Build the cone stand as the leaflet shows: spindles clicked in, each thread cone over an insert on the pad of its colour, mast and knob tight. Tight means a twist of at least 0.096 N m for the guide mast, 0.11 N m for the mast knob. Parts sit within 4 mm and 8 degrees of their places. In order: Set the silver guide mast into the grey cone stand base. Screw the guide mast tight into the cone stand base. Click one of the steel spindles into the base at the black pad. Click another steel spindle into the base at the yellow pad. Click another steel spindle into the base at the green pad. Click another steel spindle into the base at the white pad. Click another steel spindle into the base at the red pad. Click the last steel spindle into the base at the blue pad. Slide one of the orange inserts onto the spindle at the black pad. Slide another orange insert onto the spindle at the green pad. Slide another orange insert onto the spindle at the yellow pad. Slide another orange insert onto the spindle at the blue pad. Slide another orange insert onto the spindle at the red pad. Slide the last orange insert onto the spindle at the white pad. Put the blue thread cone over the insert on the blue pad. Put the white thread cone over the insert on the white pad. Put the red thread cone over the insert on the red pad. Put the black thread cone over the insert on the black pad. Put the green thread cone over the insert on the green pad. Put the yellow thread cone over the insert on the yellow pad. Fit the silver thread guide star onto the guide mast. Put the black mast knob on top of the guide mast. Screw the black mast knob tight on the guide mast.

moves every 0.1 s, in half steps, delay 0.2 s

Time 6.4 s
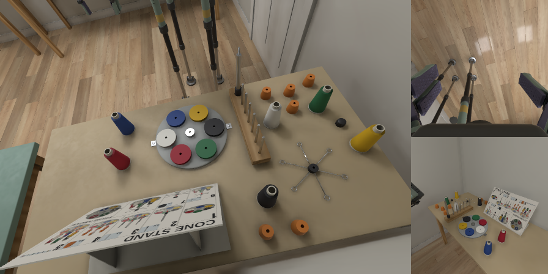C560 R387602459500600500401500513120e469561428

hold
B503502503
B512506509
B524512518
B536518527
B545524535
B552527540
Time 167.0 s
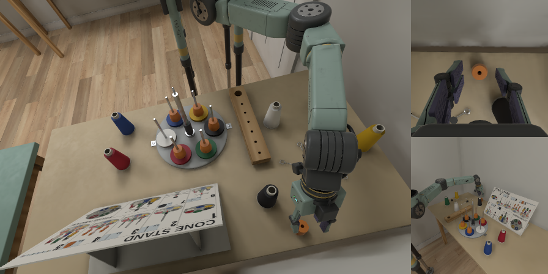C560 R545642260506593463401500483054e558588371

R498550499
R498538499
R500522500
hold
hold
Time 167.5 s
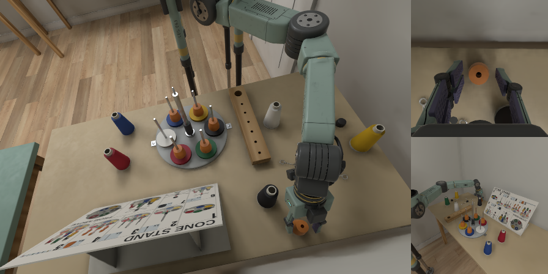C560 R544653260506593463401500483054e558593371

R500498500500500500477
hold
hold
hold
hold
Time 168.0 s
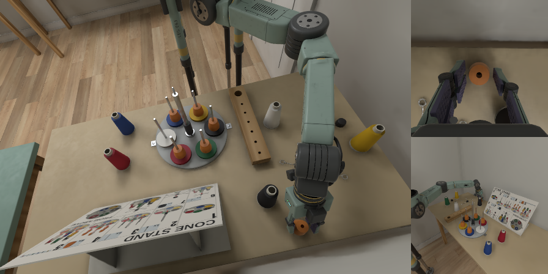C560 R544653260506593463401500483038e558593371

hold
hold
hold
R500486500
R499468502
R495438504
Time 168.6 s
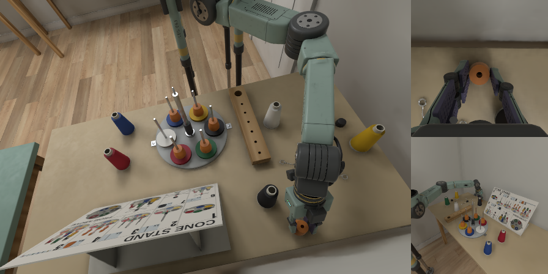C560 R544652260506593463401500483035e558593372

R486416509
R468398522500496500500
R450396535500494500500
R433406546500492500500
R420420558502492501500
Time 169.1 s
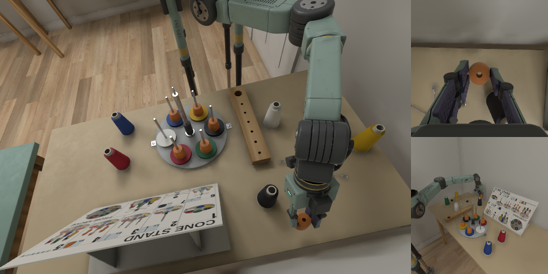C560 R538630265507593463402500481035e559581374

R408434565502492501500e501456516
R407446566502492501500e495462509
R401454568502494501500
R398460571502494501500
R395464571502494501500
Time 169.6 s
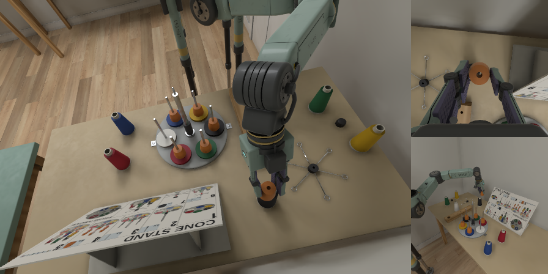C560 R515613281510593463403500474035e559569378

R396464570e478492482
R395466571502498501500e475498475
R394470573502498501500
R398472575
R398478578502498501500
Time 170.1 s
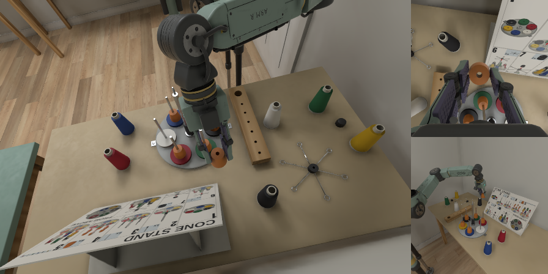C560 R488603300511593464404500471035e553563375

R401484581502494501500
R401488586502492501500e447486468
R403494587502492501500e441502458
R405502586502492501500e435496461
R409518588500490500500
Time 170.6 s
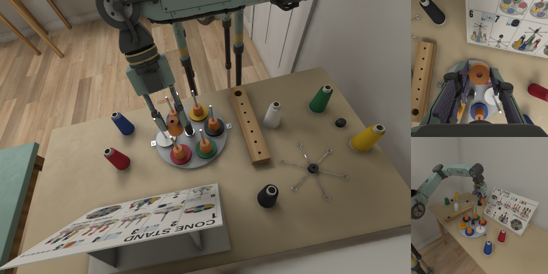C560 R462599322513593465406500466035e540557368

R417532581500490500500
R439550561502492501500
R466560534
R485554515502498501500
R495534504
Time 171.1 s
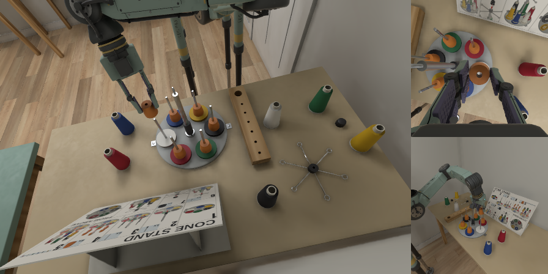C560 R444609339516593466409500459035e525555362

R500516500
hold
hold
R500500500
hold
R498502499
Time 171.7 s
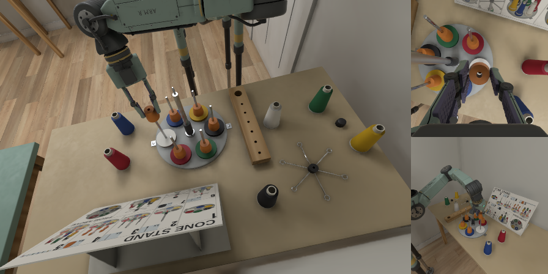C560 R443614340515593466409500459035e524557360

R498504499
R498504499
R500506500
R500508500
R500512500
R500512500
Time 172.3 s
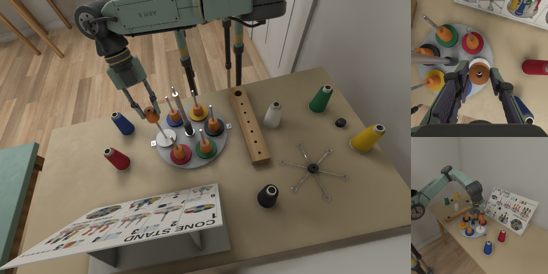C560 R443615340516593466409500459035e524557360

R500512500
R500508500
hold
hold
hold
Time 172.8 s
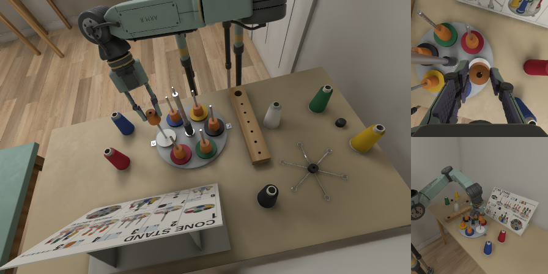C560 R443618340515593466409500459035e524558360

R500522500
R500546500
R500560500
R500562500
R499564502
R499564502
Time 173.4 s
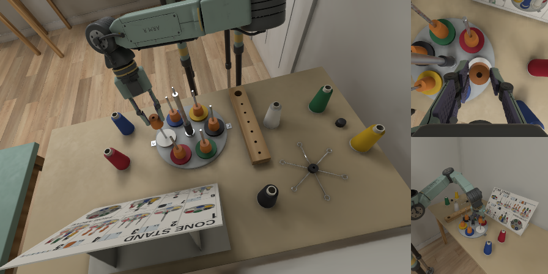C560 R443627340516593466409500459035e523563357

R500558500
R500552500
R500542500
R500532500
R500522500
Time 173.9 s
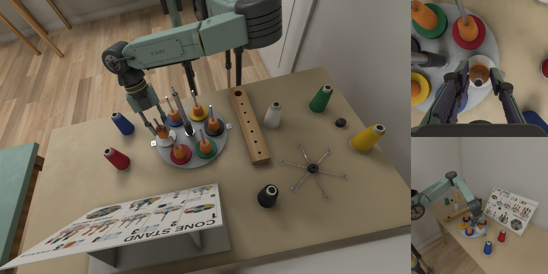C560 R443643340516593466409500459035e522569354

R500514500
R500508500
hold
hold
R500502500500500500513
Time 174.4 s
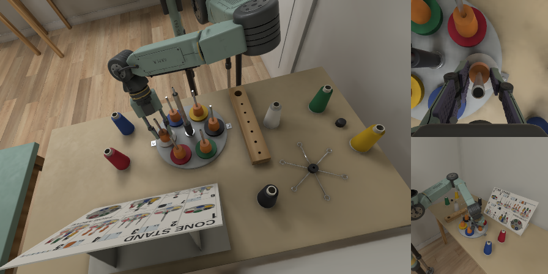C560 R443647340516593466409500459035e522571354

hold
hold
hold
hold
hold
hold
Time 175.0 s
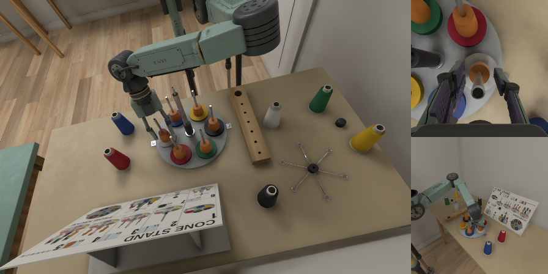C560 R443647340516593466409500459048e522571354

hold
R500474500
R499450502502498501500e505484507
R494436515505488503500
R482436529509474505506
R455432542515458510500
R427430550519446515509
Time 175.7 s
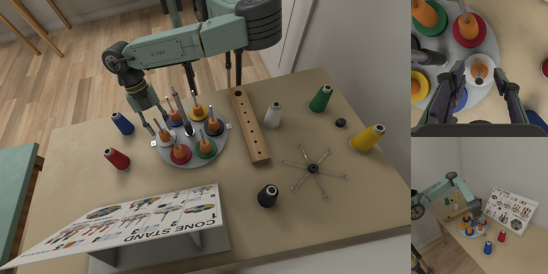C560 R442637342516594469412500453048e521566355

R398444544522442518500
R380464532521444520507
R375480523516450522500
R380486518513454523500
R405492513509462518500
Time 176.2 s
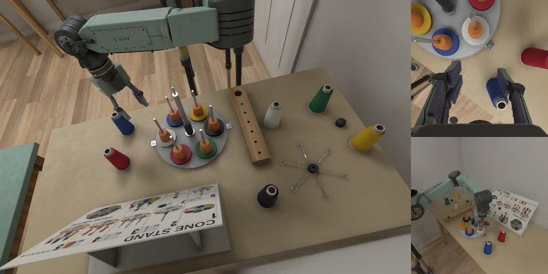C560 R419623352511599493443500418064e500564352

R434498510506472514500
R466500505
hold
R501500498499500502500
R501502498
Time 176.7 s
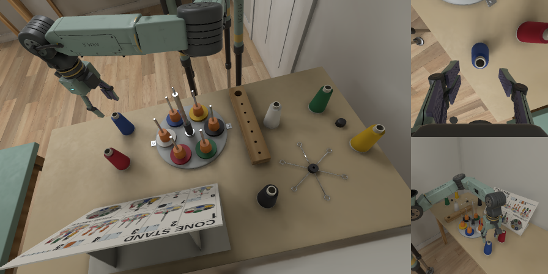C560 R400621355500600500465500406064e491566351

R501506498500500500500
R503526499
R505548498
R505562498
R501564498
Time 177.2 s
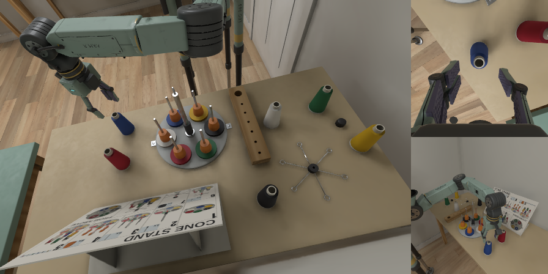C560 R401625355500600500465500406064e491568351

R500556500
R500546500
R500524500
hold
hold
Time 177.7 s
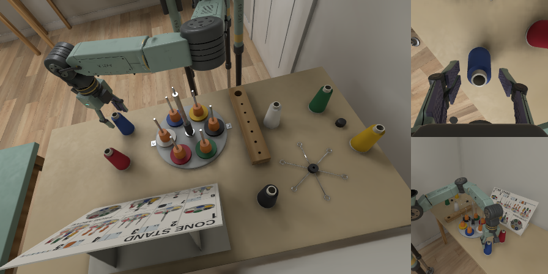C560 R401639355500600500465500406064e492574349

R500500500500500500460
R500500500500500500460
R500500500500500500460
R500500500500500500460
R500500500500500500460
R500500500500500500460
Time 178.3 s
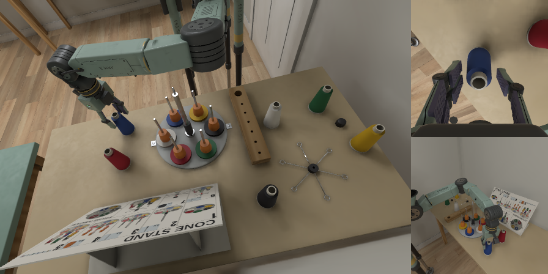C560 R401639355500600500465500406049e492574349

R500500500500500500490
R500500500500500500490
R500500500500500500490
hold
hold
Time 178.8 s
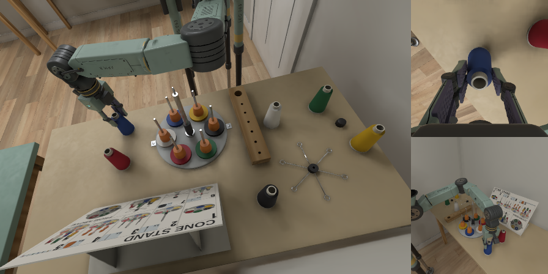C560 R401639355500600500465500406040e492574349

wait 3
R500488500
R500476500
R501462498
R503450499
R515424501
R530404502
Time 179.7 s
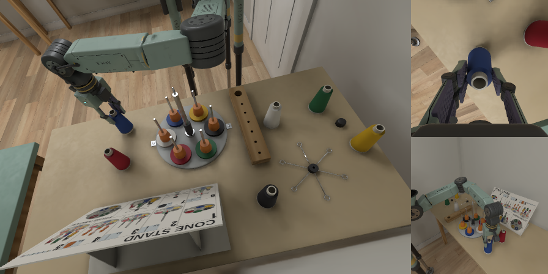C560 R401632355500600500465500406040e492570350

R552392505
R569394507
R584398508
R592408510
R603416511
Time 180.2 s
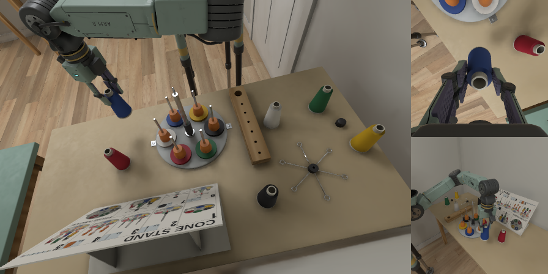C560 R416606356499600500465500406040e506558355

R609430512
R611458513
R612486514
R591522511
R557546507
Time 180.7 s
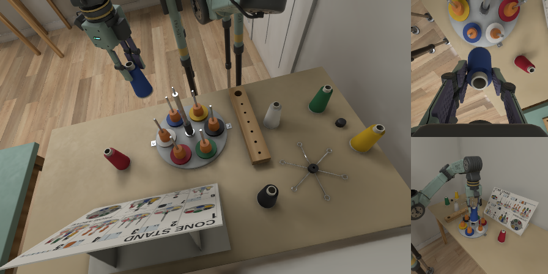C560 R444591359499600499465499406040e531556364

R528548503
R508534502
R500518500
hold
R500500500
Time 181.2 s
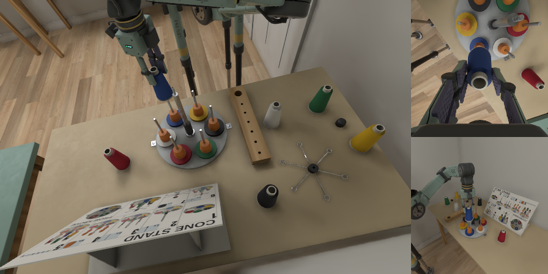C560 R452600360500600500465500406040e539562365

hold
R500504500
R499528502
R498554504
R501574503
R500582500
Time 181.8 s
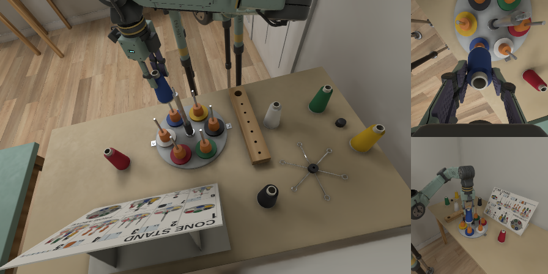C560 R452606360500600500465500406040e540564365

R500586500e508546489
R500580500
R500566500
R502550501
R500538500
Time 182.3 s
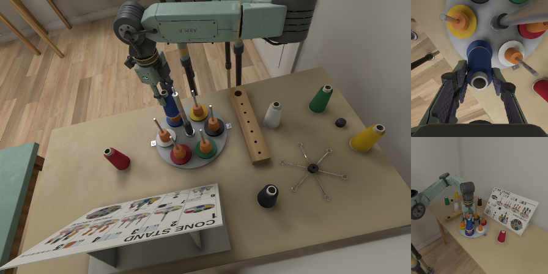C560 R452627360500600500465500406040e542574362

R500526500
R500514500
hold
hold
R500500500500500500516
